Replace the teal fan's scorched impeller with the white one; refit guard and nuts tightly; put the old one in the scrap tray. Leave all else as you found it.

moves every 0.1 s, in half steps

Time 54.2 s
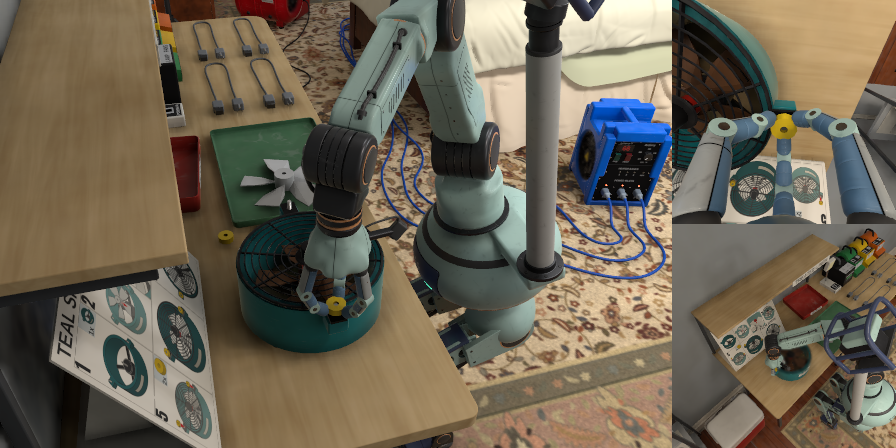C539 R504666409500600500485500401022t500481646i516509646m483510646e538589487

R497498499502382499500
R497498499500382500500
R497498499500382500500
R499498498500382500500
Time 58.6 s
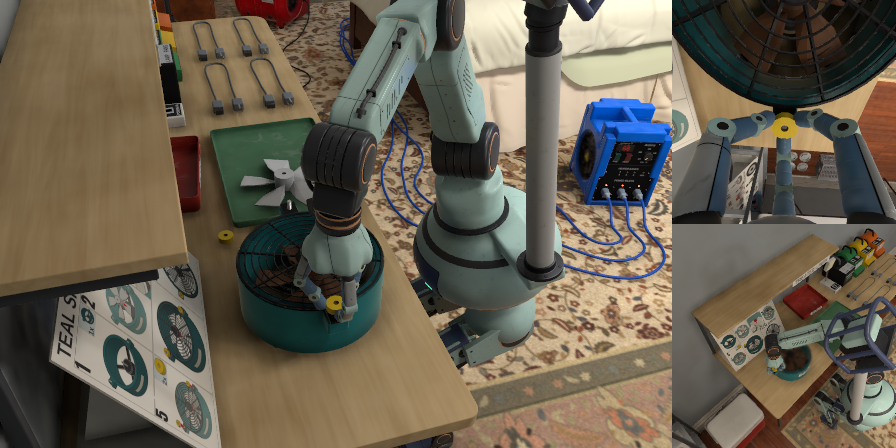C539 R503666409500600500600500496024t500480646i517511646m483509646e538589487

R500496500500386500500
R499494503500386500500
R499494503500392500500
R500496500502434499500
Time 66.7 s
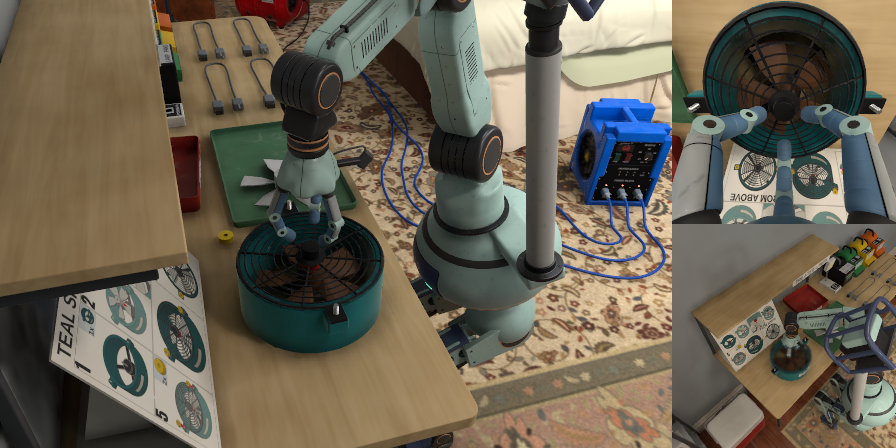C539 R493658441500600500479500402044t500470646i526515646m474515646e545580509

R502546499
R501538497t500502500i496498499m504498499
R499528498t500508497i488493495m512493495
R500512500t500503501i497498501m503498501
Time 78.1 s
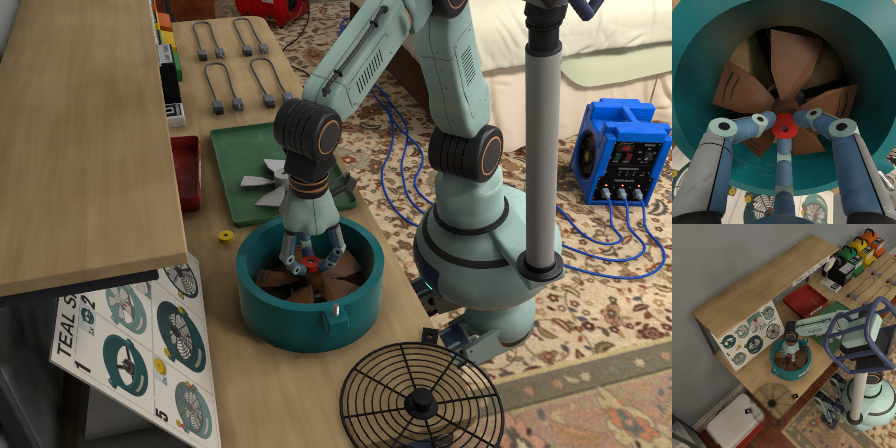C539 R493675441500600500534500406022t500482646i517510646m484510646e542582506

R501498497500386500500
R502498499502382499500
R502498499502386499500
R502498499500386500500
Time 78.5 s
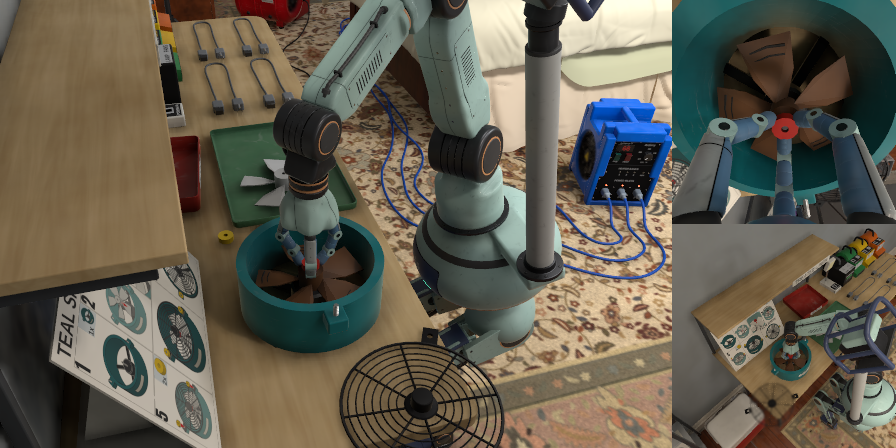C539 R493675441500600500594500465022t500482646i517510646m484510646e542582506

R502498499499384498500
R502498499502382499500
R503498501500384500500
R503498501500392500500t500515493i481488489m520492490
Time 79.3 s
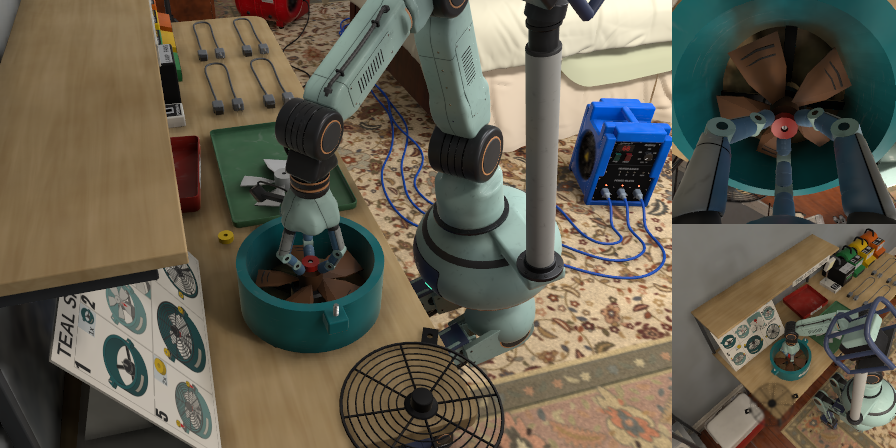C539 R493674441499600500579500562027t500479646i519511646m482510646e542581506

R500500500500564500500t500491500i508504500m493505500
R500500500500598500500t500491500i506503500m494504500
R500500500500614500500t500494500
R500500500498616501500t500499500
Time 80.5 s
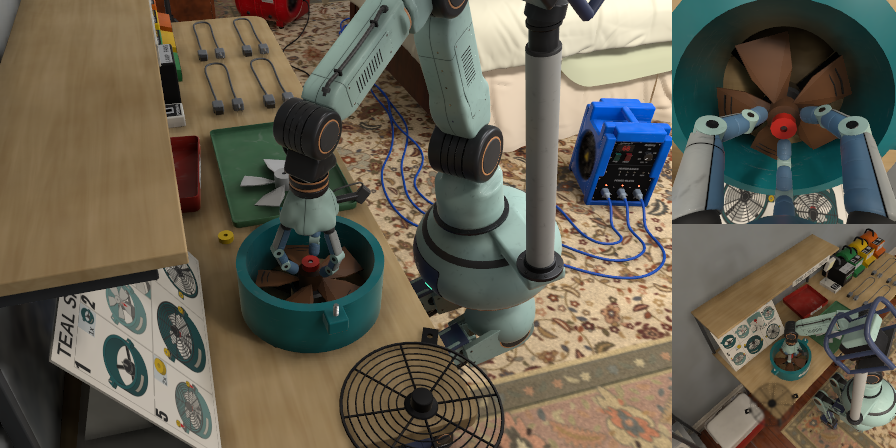C539 R493674441501600500485500401043t500471646i525515646m475515646e542582506

R500500500499618503500
R500500500498616501500
R500500500498614501500
R500500500500614500500
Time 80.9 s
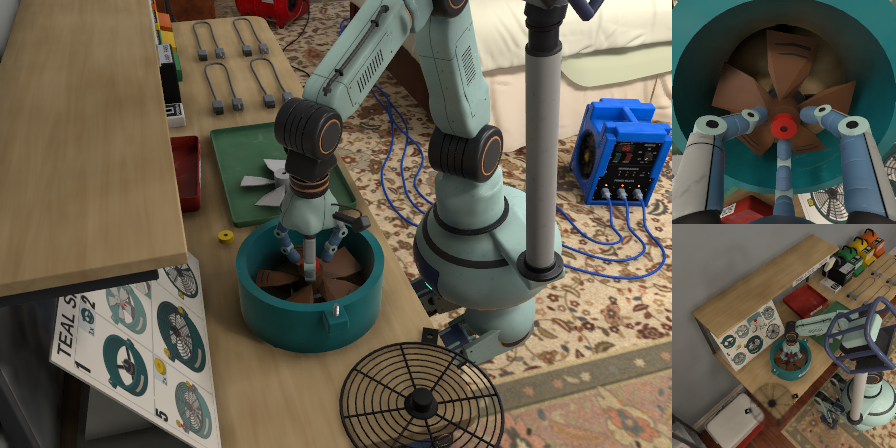C539 R493674441500600500414500449043t500471646i525515646m475515646e542581506

R500500500500616500500
R498500501498616501500
R500500500498616501500
R500500500500618500500
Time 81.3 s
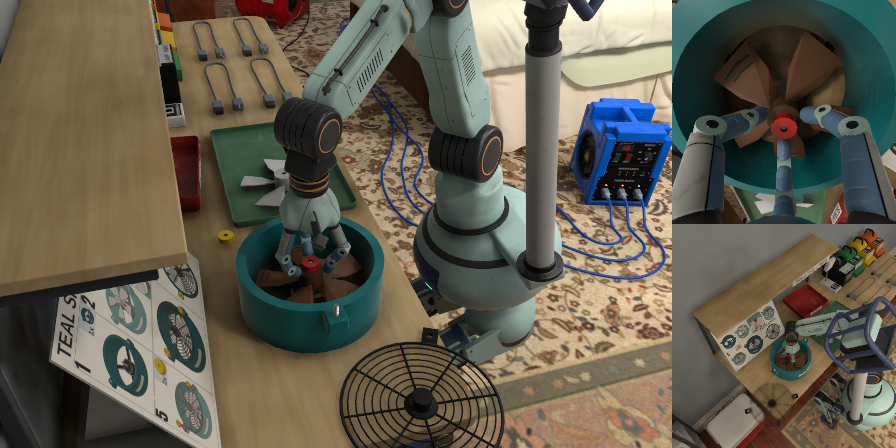C539 R493674441500600500409500542043t500471646i525515646m475515646e542581507

R500500500500618500500
R500500500501618502500t500505500i496498500m503498500
R500500500499618503500
R500500500499618503500t500505500i496498500m503498500
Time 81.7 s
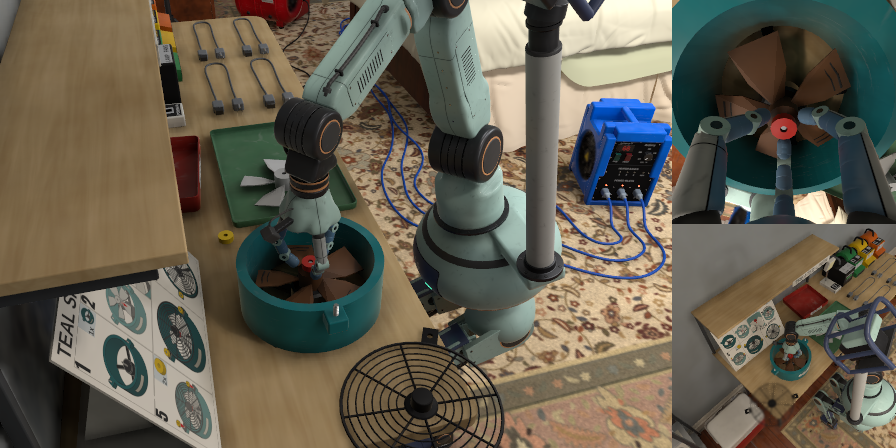C539 R493674441500600500475500597036t500475646i522513646m477513646e542581506

R500500500500618500500t500505500i496497500m504498500
R500500500500608500500t500505500i496497500m503498500
R500500500500568500500t500505500i496497500m503498500
R500500500500522500500t500499500i496498500m504498500
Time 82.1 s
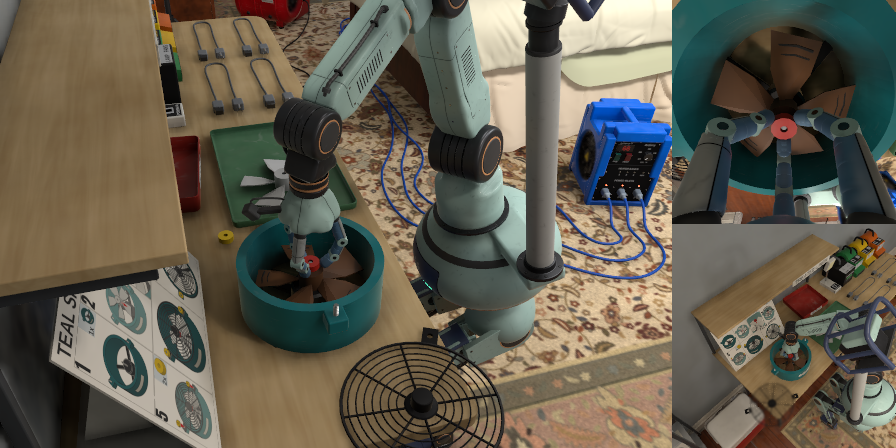C539 R493674441500600500536500593027t500479647i519510647m480511646e542581506

R500500500500504500500t500499500i499500500
Rm504498501
R502500499500492500500t500505498i494497497m504497498
R500500500500450500500t500510496i488493494m510494494
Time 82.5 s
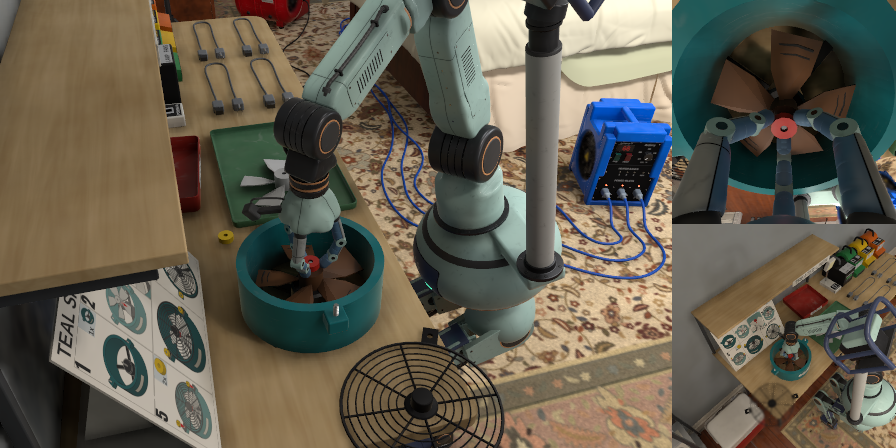C539 R493674441500600500531500595025t500479646i518510647m482510647e542581506

R500500500500406500500t500514494i483491491m514492491
R500500500500386500500t500515493i482489490m517491490
R500500500500380500500t500516493i480488489m520490489
R501498502500380500500t500518492i478487487m522489487
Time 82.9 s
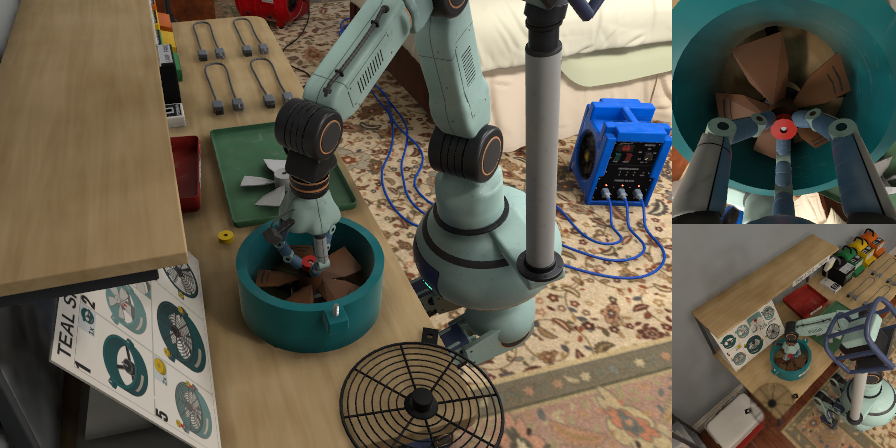C539 R493674441500600500459500591023t500481646i516510646m482509646e542581506

R501498502502380499500t500519490i476486485m524488485
R500498500502382499500t500520489i475486483m525487484
R500498500501380497500i475486484
R499498503501382497500t500520490
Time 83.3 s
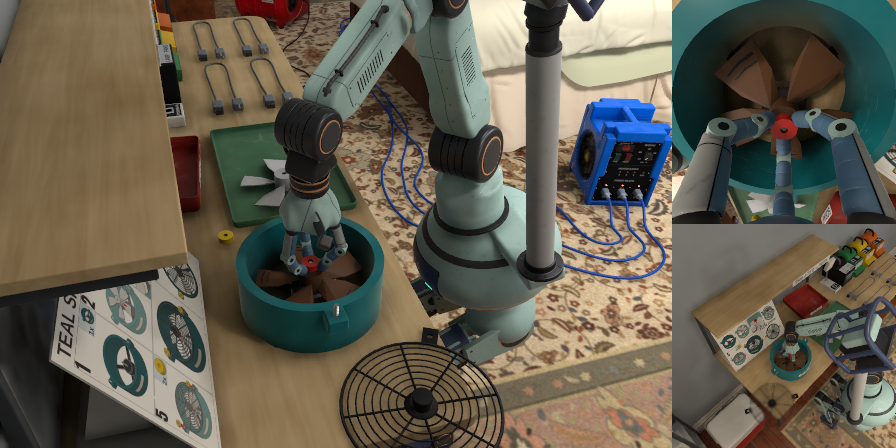C539 R493674441500600500401500515022t500481646i516509646m483510646e542581506

R498498501500380500500
R498498501500380500500
R498498501502380499500
R498498501502380499500
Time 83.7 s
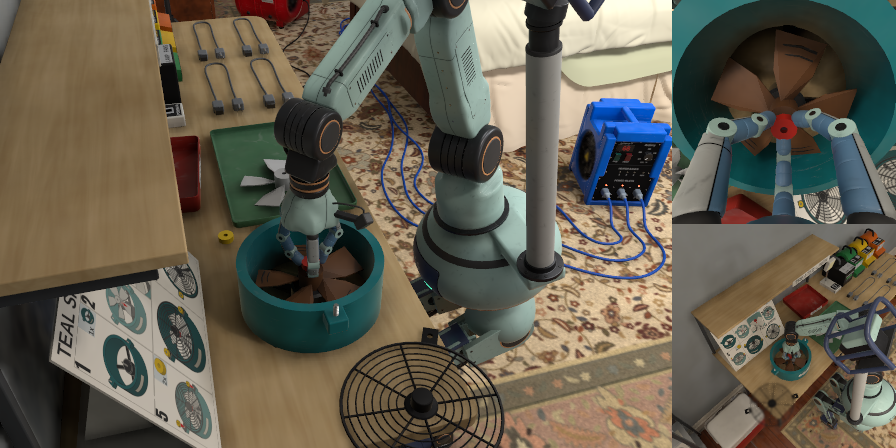C539 R493674441500600500419500441022t500481646i516509646m483510646e542581506

R498498501500380500500
R498498501500380500500
R497498499502380499500
R497498499502380499500
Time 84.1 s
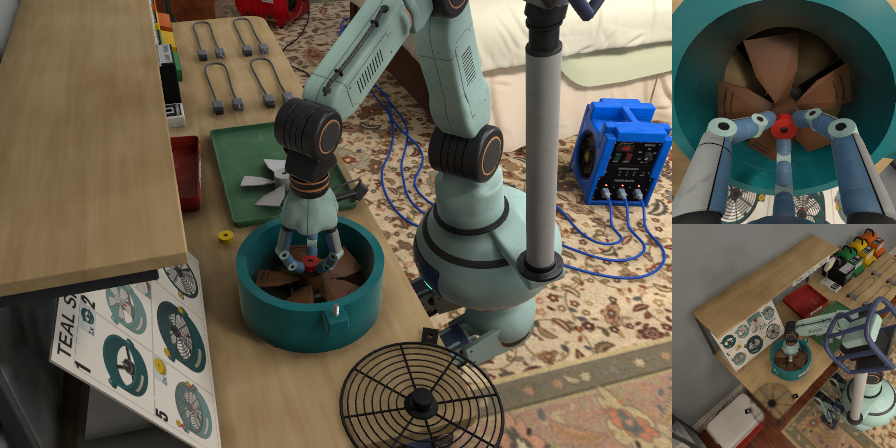C539 R493674441500600500506500400022t500481646i516509646m483510646e542581506

R499498498500380500500
R499498498500380500500
R499498498500380500500
R499498498500380500500
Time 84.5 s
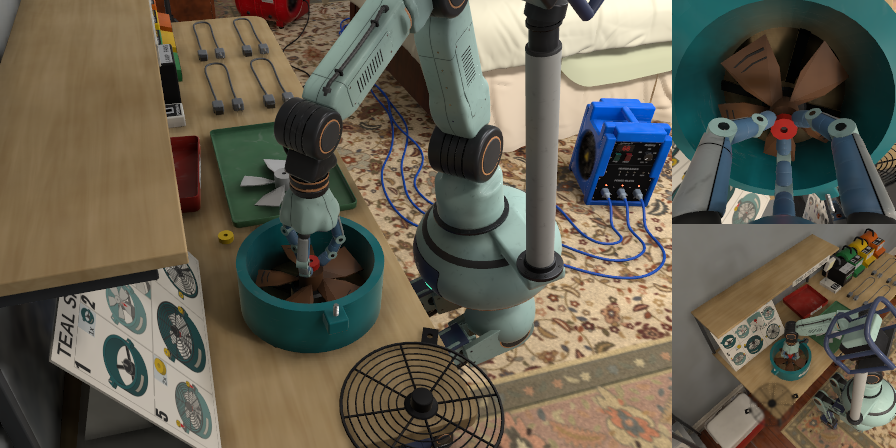C539 R493674441500600500581500442022t500481646i516509646m483510646e542581506

R499498498500380500500i474487484m525488485
R499498498502380499500
R501498497502380499500
R502498499500380500500
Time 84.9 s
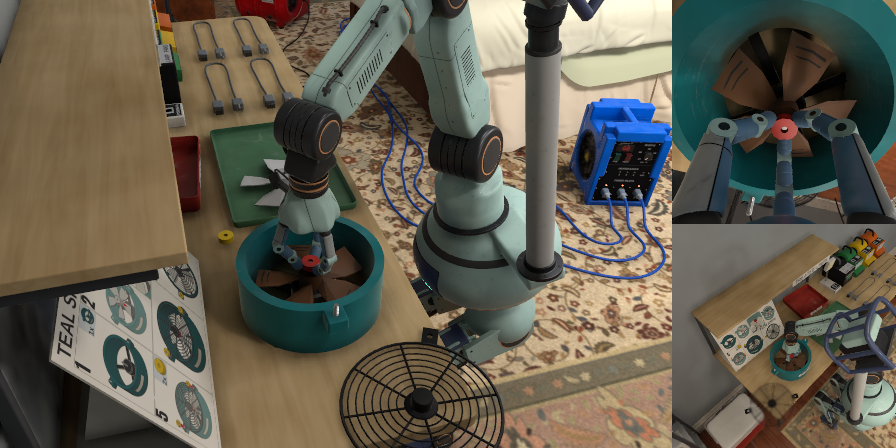C539 R493674441500600501599500517022t500482646i516510646m483510646e542582506

R502498499499390498500t500515492i480489488m519490489
R502498499500430500500t500505498i493496497m507496497
R502500499500480500500t500499500i501501500m499501500
R502500499500510500500t500497500i502501500m497502500
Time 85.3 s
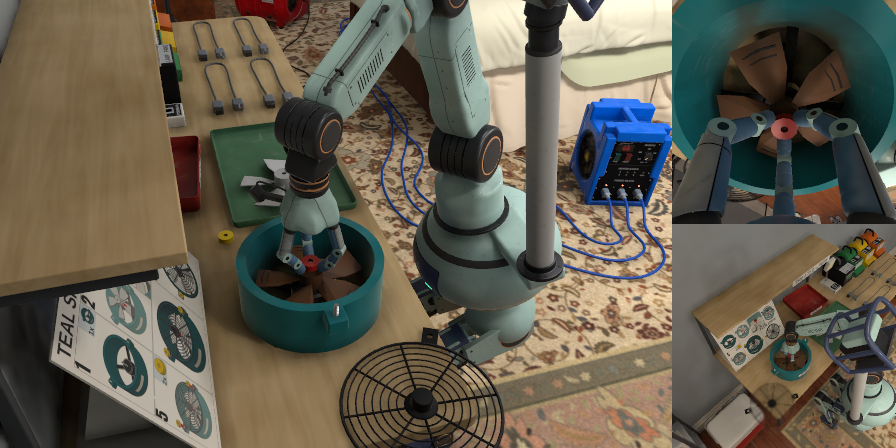C539 R493674441500600500578500562026t500480646i518510647m482511646e542581506

R500500500500530500500t500496500i504502500m496503500
R500500500500564500500t500491500i507505500m492504500
R501500502500598500500i508506500m494503501
R500500500498614501500i505503500
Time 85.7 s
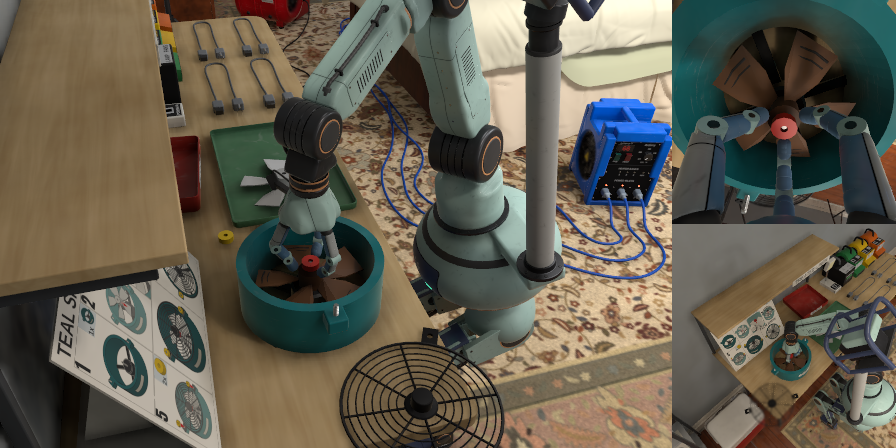C539 R493674441500600500599500512042t500471646i525515647m475514646e542581506

R500500500498614501500i502501500
R500500500500616500500
R500500500500620500500
R500500500500618500500
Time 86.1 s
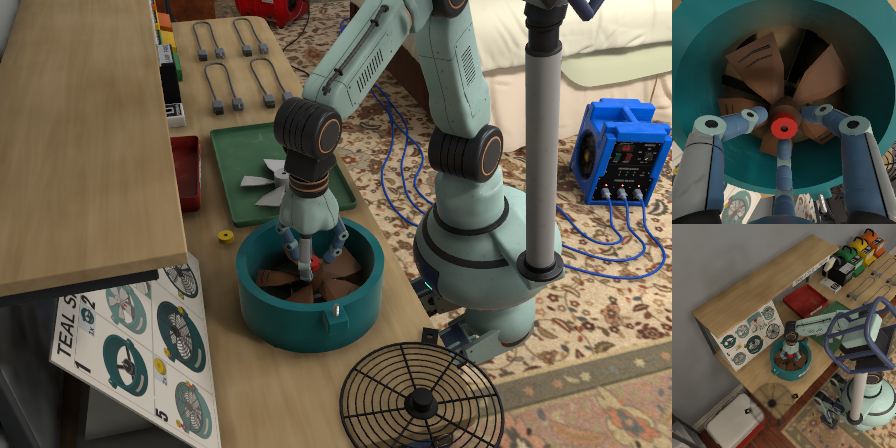C539 R493674441500600500573500432044t500470646i526515647m475515647e542581506

R500500500500616500500
R500500500500618500500
R500500500501616502500
R500500500501616502500
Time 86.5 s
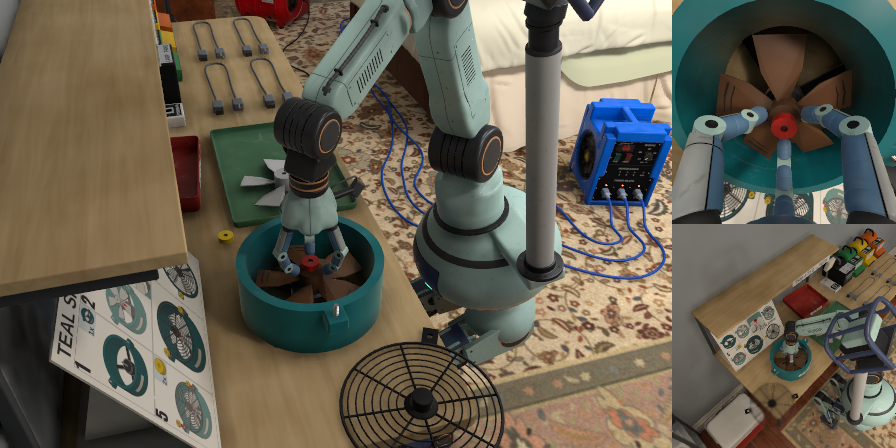C539 R493674441500600501494501400044t500470646i526515647m475515647e542581506

R500500500498618501500
R500500500498616501500
R500500500500616500500
R500500500500616500500
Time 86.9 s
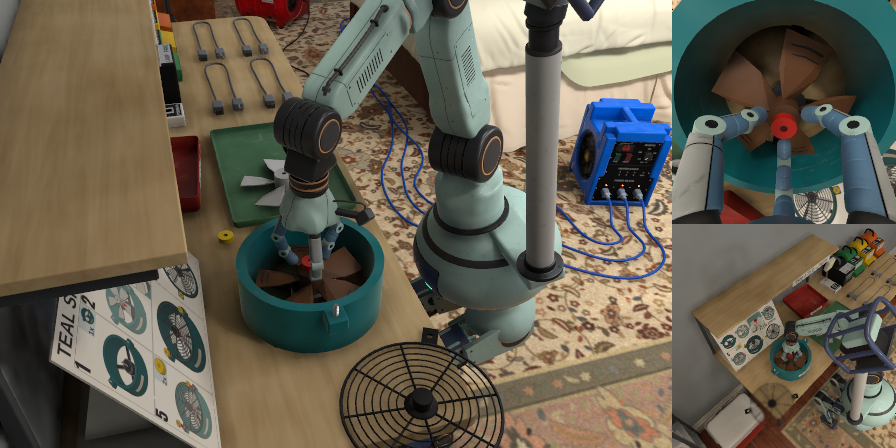C539 R493674441500600500420500440044t500470646i526515647m475515647e542582506

R500500500498614501500
R500500500498618501500
R500500500500618500500
R500500500500616500500
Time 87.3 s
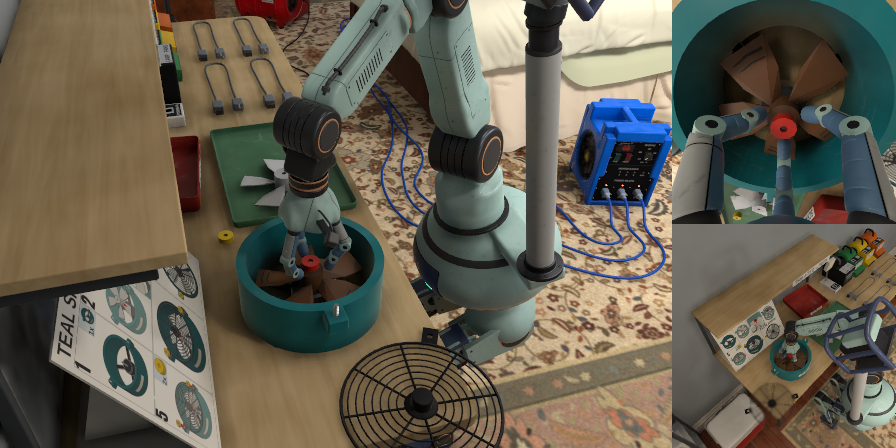C539 R493674441501600500403501522044t500470646i526515647m475515647e542581506

R500500500499618503500
R500500500499618503500
R500500500500616500500t500504500i496497500m505497500
R500500500500618500500
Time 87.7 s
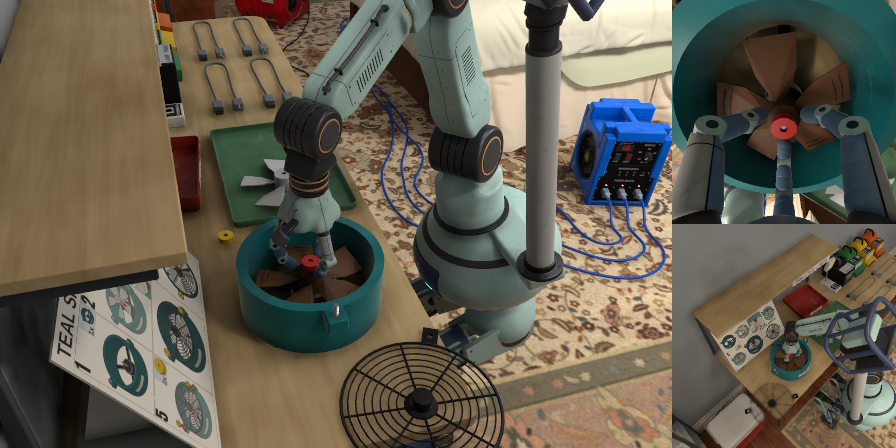C539 R493674441500600500455500589040t500472646i525514647m476514647e542581506

R500500500498616501500t500504500i496498500
R500500500499618503500t500504500i496498500m505497500
R500500500500608500500t500504500i496498500m505497500
R502500499500566500500t500504500i496498500m505497500
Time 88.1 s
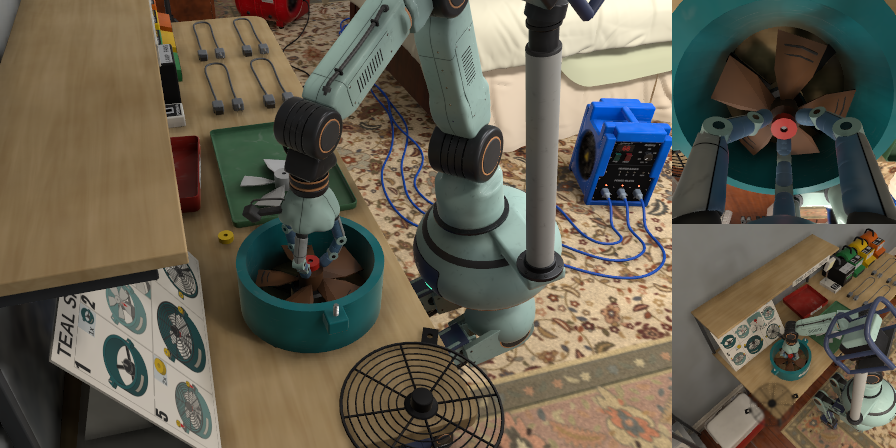C539 R493674441500600500534500594029t500477646i520512647m482511647e542581506

R500500500500522500500t500504500i496498500m501499499
Rt500504500i496498500m500499499
R500500500500500500500t500499500i495497500
R500500500t500506497i491494495m512492495
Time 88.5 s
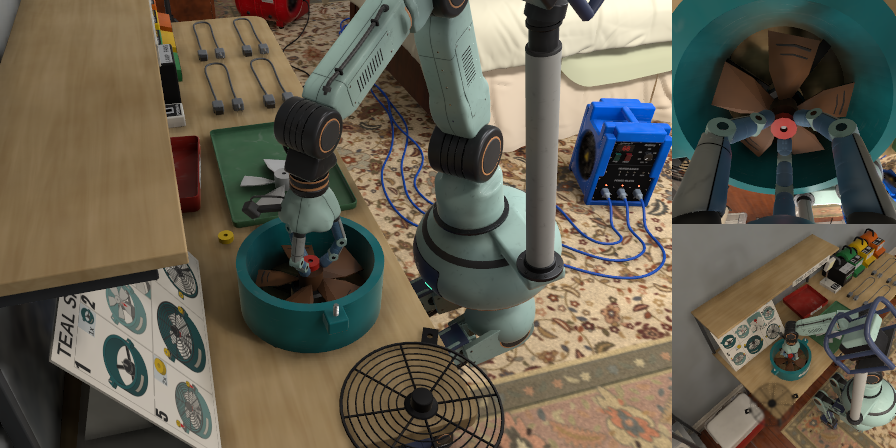C539 R493674441500600500538500593026t500479647i518510647m482511647e542581507

R500500500500492500500t500513494i484490490m520488490
R499500498500450500500t500515493i482490488m521487488
R499500498500406500500t500516492i480488488m522487487
R499500498500384500500t500518491i478487486m524486485
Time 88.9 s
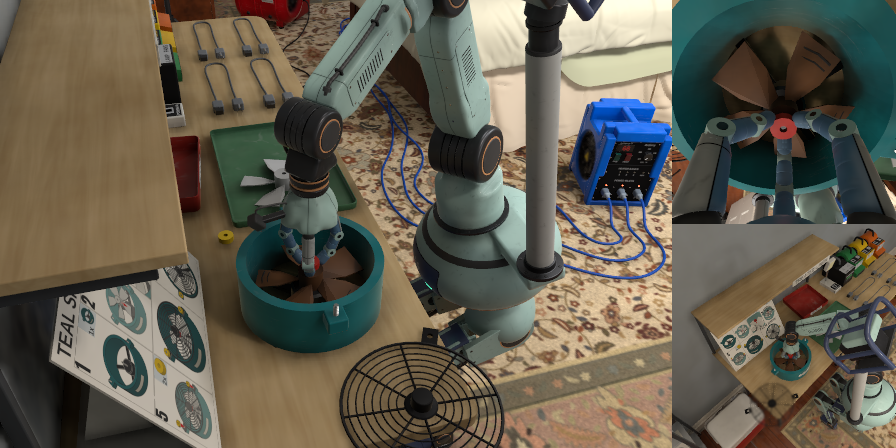C539 R493674441500600500492500600022t500481645i516510646m484510646e542581507

R500498500500380500500t500519490i477485484m526484483
R500498500502380499500
R500498500502382499500
R502498499499382498500
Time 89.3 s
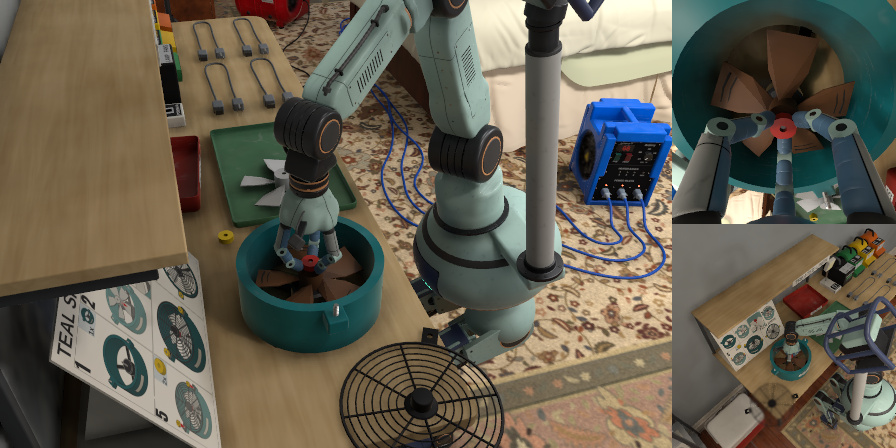C539 R493674441500600500418500557022t500481645i516510646m484510646e542581506

R502498499499382498500
R500498500500380500500
R500498500500378500500
R502498499502380499500
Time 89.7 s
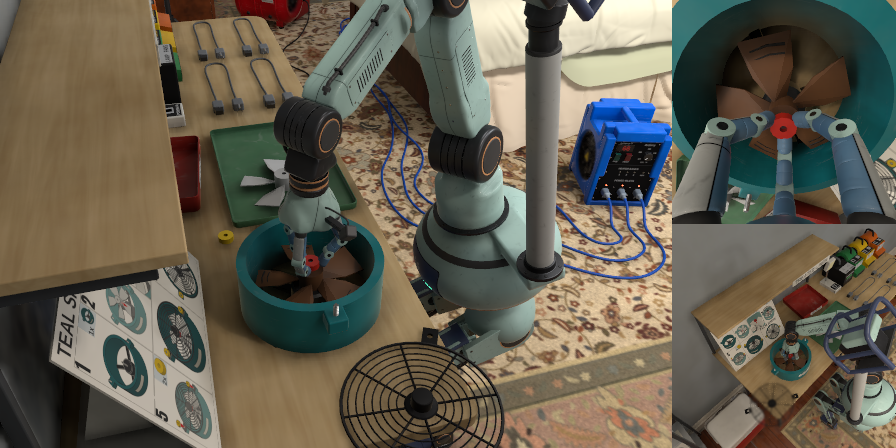C539 R493674441500600499404500471022t500481645i516510646m484510646e542581507

R500498500502384499500
R500498500502380499500
R501498502500378500500
R501498502499382498500
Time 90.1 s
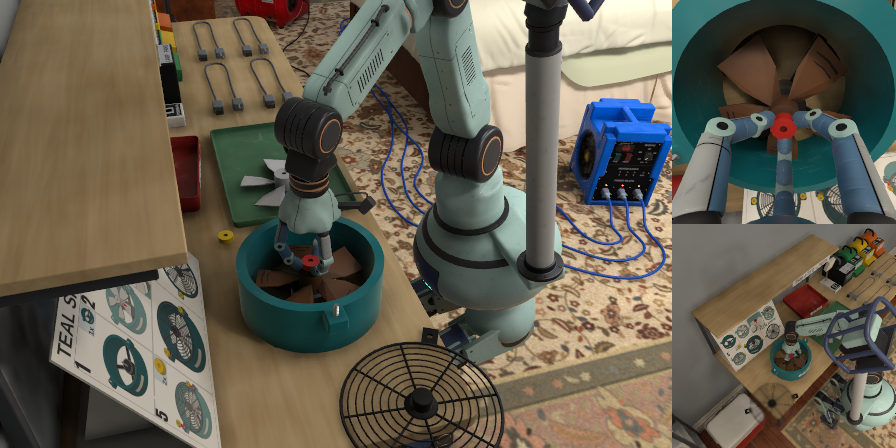C539 R493674441500600500463500407022t500481645i516510646m485510646e542581506

R501498502501382497500
R500498500502380499500
R500498500500382500500
R501498502500380500500
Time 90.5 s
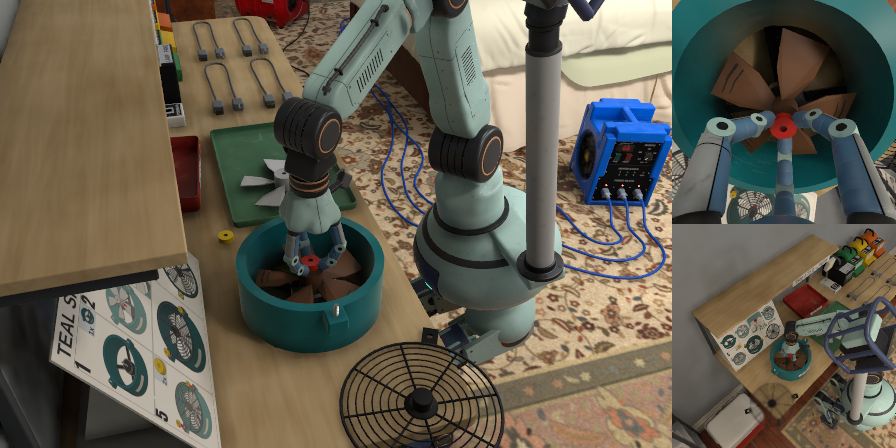C539 R493674441500600500538500408022t500480645i516510646m485510646e542581506

R498498501502380499500i477484484
R498498501502382499500
R498498501500378500500
R498498501500380500500
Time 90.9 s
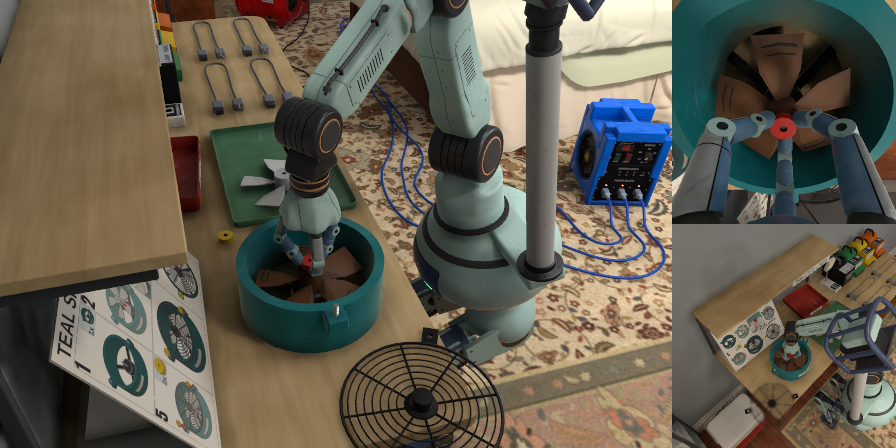C539 R493674441500600500599500483022t500481645i516510646m485510646e542581506

R498498501500382500500
R498498501500380500500
R498498501500390500500t500515493i482488489m519487489
R497498499500432500500t500505498i494496497m507495497
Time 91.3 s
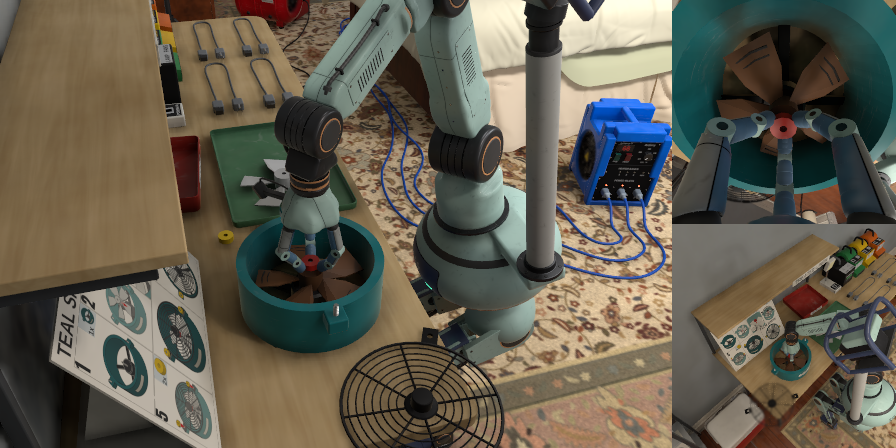C539 R493674441500600500580500560022t500480646i516510646m484510646e542581507

Rt500499500i501500500m499501500
R499500498501510502500t500497500i503501500m498502500
R500500500501530502500t500495500i504502500m497502500
R500500500500564500500t500491500i508504499m491504499
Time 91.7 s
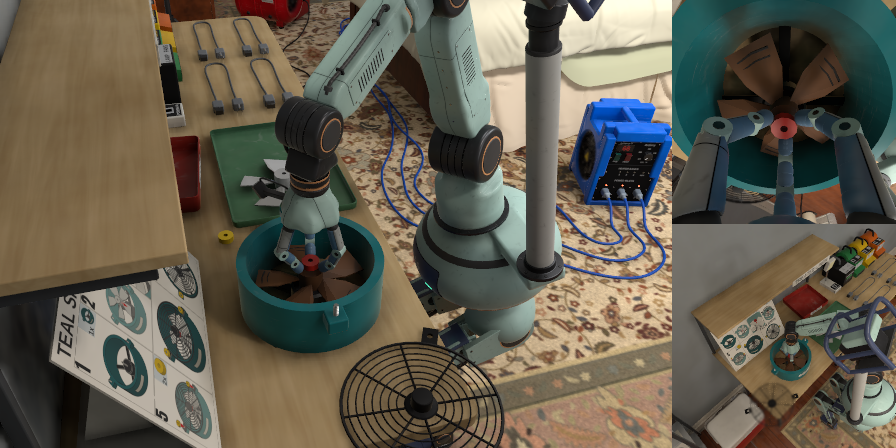C539 R493674441499600500583500555029t500477646i519511646m482513647e542581507

R500500500500594500500t500494500i507504500m490503499
R500500500500608500500t500496501m494502500
R500500500500610500500i502501501
R500500500498614501500
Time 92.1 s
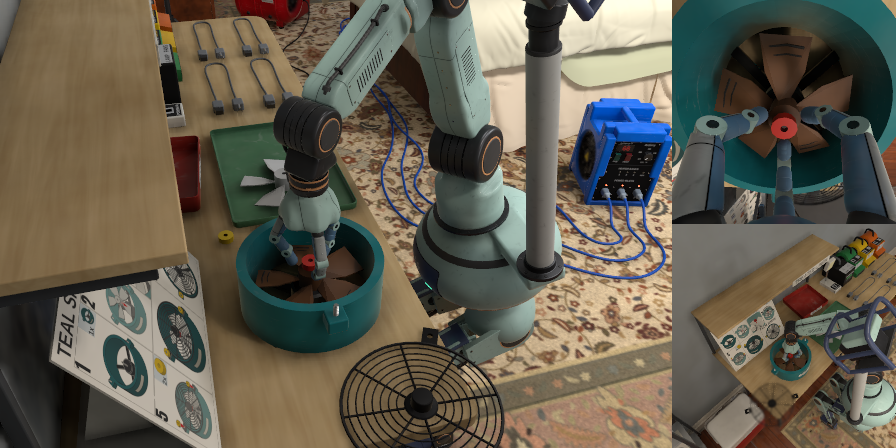C539 R493674441500600500596500472044t500471647i526515646m474515647e542581506

R500500500498612501500
R500500500500612500500
R500500500500614500500
R500500500500614500500
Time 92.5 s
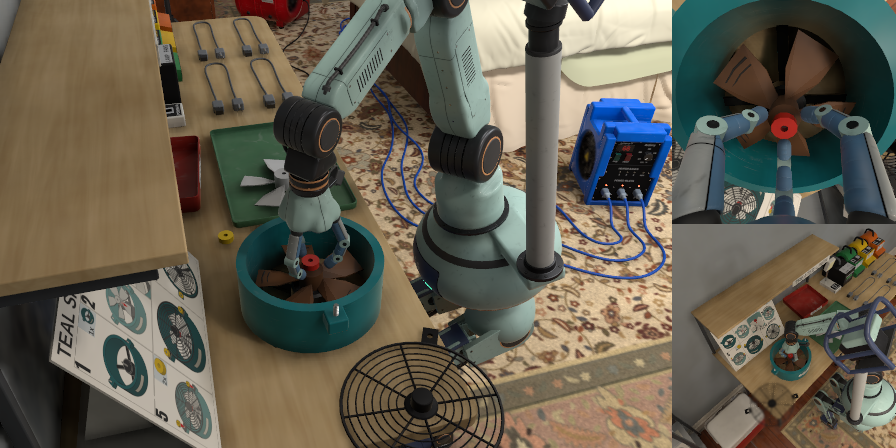C539 R493674441500600500543500410044t500471647i526515647m474515647e542581507

R500500500500610500500t500505500i496497500m504497500
R500500500500612500500
R500500500500612500500t500505500i495497500m504497500
R500500500500612500500t500505500i495497500m505498500
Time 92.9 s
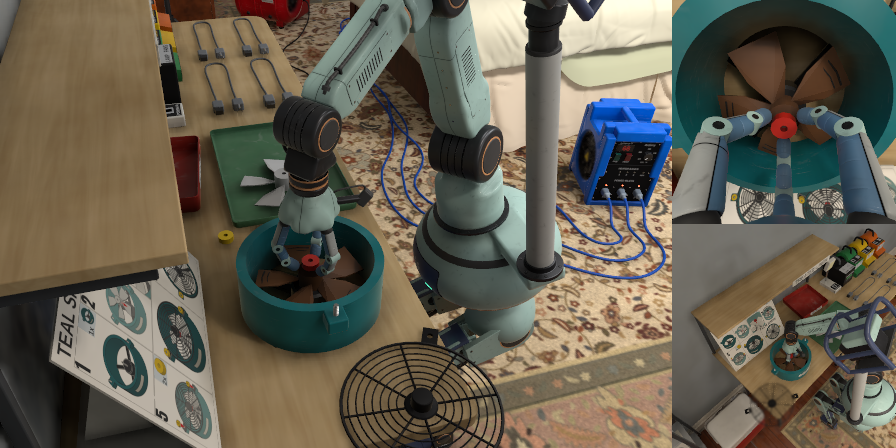C539 R493674441501600500461500408034t500476647i522512647m478512647e542581506

R500500500501606502500t500505500i495497500m505498500
R500500500501564502500t500505500i495497500m505498500
R500500500498522501500t500501500i499500500m504497500
Rm504497500
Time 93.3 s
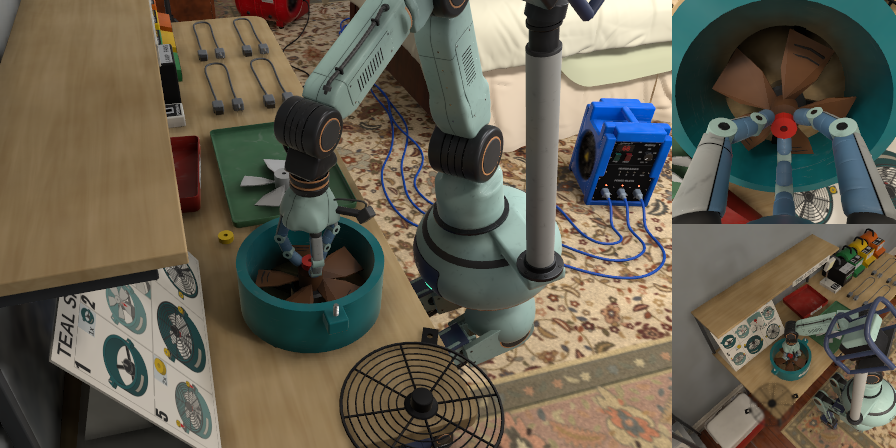C539 R493674441500600500428500430027t500479647i519510647m482511647e542581507

Rt500506497i492496496m506496497
R500502500500492500500t500514494i483491491m513492492
R500502500502452499500t500514494i482490491m514492492
R500500500502408499500t500511496i486492494m512493494
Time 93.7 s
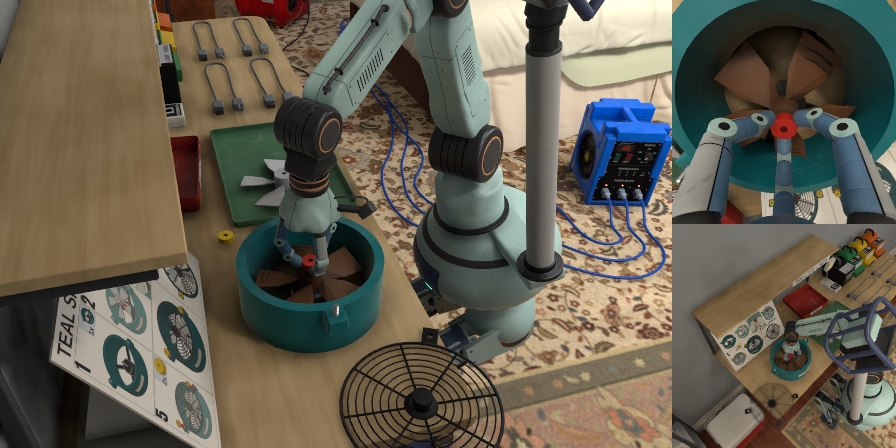C539 R493674441500600500448500415023t500481646i517510646m483510646e542581506

R500498500500386500500t500510496i488492494m511494494
R500498500500384500500i487491494
R500500500502384499500t500511495i487491493m512493494
R500500500502382499500
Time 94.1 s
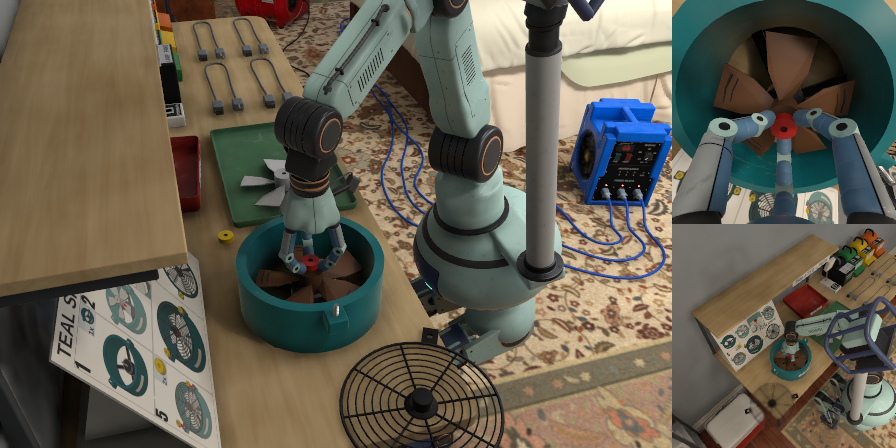C539 R493674441500600500530500405024t500481647i517510646m483510646e542581506

R500500500501384497500t500510496i488491494m512494494
R500500500499384498500
R500500500500384500500
R500498500500384500500i489492494m511494495
